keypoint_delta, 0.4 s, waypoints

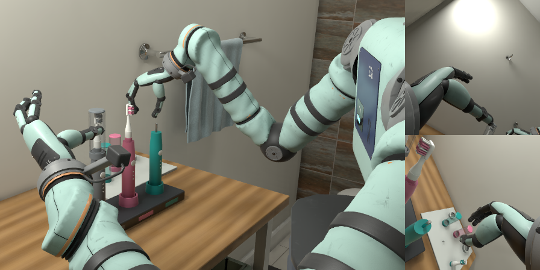R -118 290 1082, -12 98 13, -98 -14 15, 33, tips 13 17 104, 18 62 105, 3 62 105. L -184 189 666, 13 -17 98, 90 44 -4, 81, tips 13 10 103, 18 -89 104, 3 -89 105. Camera 482, 1 30 95, 100 -5 0

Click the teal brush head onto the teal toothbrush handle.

R514584606513499504506500514t500500500i499501500m500501500 L500500501
